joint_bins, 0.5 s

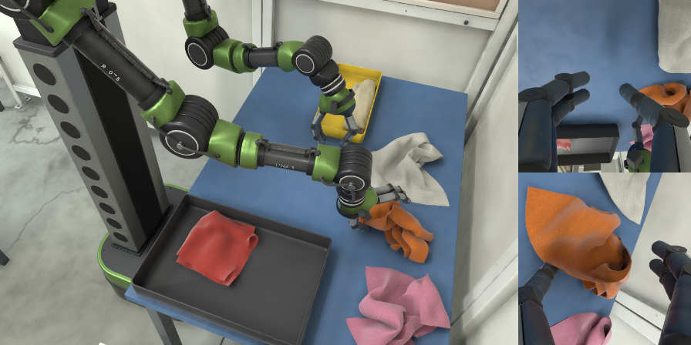R joints -9 33 56 4 -82 -31, 743 -51 62, 57 48 -67, 51 44 74, 108, tips 0 -63 146, 12 62 147, -12 62 147. L joints -13 6 106 -2 -66 -164, 571 91 117, 8 -17 -98, 100 0 8, 34, tips 0 26 146, 12 -25 146, -12 -25 146. Torso joints 663. Base. Camera 682 -713 892, -24 61 -75, 93 37 0

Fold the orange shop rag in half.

122 123 137 126 124 152 224 128 127 128 128 128 128 128 128 128 128 128 128 128 128 128 70 128 128 128 128 128 128 128 128 128 128 128 128 128
